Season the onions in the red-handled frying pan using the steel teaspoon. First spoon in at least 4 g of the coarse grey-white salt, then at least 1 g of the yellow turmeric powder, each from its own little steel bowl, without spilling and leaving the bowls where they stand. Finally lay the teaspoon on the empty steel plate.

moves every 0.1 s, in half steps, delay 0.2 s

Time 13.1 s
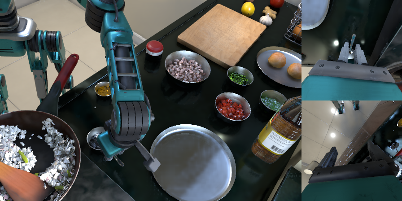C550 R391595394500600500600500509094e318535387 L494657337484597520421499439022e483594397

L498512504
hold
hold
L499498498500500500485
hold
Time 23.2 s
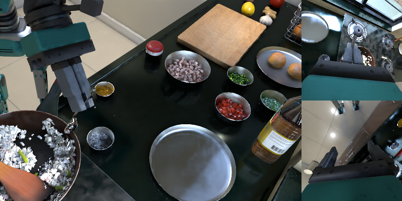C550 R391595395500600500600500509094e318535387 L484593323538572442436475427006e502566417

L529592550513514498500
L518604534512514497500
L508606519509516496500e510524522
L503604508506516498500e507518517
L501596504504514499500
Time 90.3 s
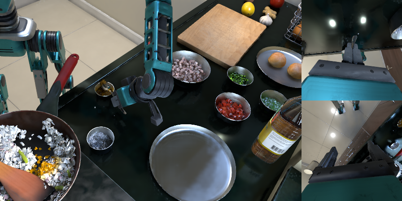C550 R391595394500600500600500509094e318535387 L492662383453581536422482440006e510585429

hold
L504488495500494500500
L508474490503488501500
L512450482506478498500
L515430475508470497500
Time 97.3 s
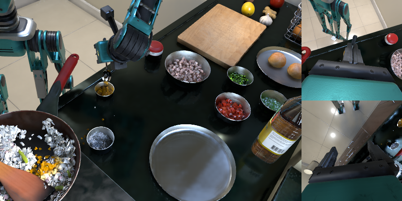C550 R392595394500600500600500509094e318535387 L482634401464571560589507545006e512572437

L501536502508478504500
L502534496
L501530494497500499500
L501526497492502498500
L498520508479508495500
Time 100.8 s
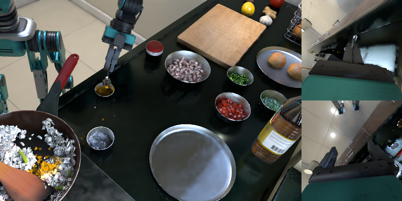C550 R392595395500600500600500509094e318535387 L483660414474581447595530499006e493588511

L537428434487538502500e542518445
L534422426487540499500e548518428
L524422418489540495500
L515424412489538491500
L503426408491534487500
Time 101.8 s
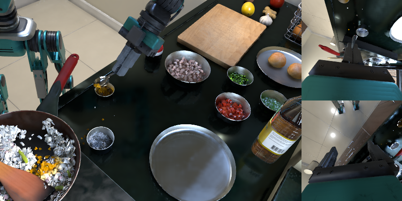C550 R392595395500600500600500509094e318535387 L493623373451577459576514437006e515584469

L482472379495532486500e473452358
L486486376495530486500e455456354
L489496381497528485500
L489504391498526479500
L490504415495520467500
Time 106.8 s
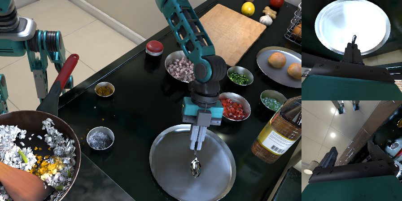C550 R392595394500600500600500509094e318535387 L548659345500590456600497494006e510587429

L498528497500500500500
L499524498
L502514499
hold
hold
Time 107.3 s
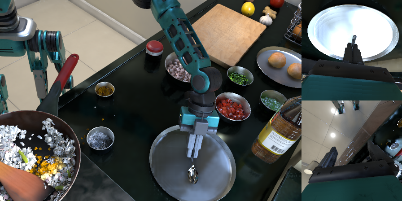C550 R392595395500600500600500509094e318535387 L548668345499589455600499496006e508593425

hold
hold
L500500500500500500518
hold
hold
hold
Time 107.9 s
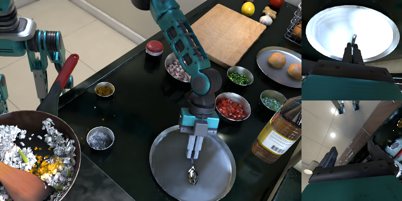C550 R392595394500600500600500509094e318535387 L548668344499589455600499496013e507593425

L498498501
L499484503
L502466506500500500536
L502450521
L500438536
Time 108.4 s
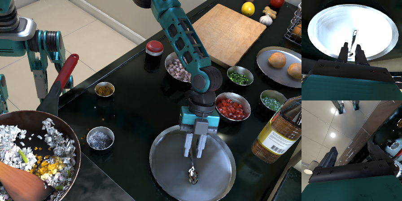C550 R392595394500600500600500509094e318535387 L548666345499589455600499496024e508592426

L502428552
L502424559
L502422564
L502424564
L502442549
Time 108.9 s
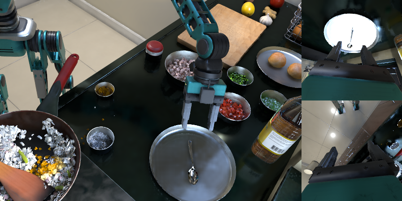C550 R392595394500600500600500509094e318535387 L548647357500589455600498496060e514583444

L501464530
L502484513
hold
hold
hold
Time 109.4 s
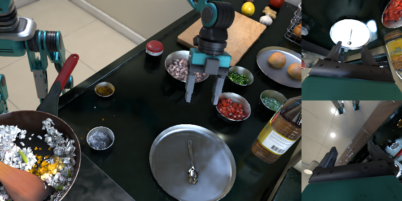C550 R392595394500600500600500509094e318535387 L549635367500589455600499496060e516581457

hold
hold
hold
hold
hold
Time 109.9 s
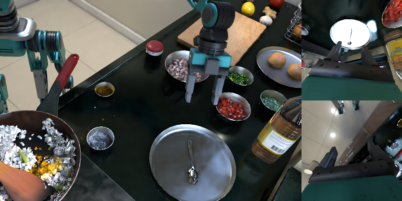C550 R392595395500600500600500509094e318535387 L549635367499589455600499496060e516581457

hold
hold
hold
hold
hold
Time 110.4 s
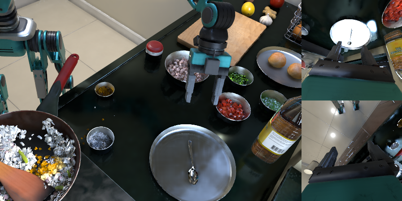C550 R392595395500600500600500509094e318535387 L549636367499589455600499496060e516581457

done
